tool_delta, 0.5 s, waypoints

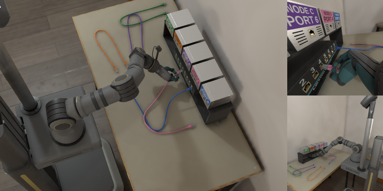R 189 1503 869, 75 58 33, 36 6 -93, 0, tips 14 32 90, 16 47 93, 5 38 53. Base. Camera 2351, 2 89 45, 100 -2 0

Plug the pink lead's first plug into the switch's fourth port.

R503498498486483507501t506526476i507472473m500500500 B500500500
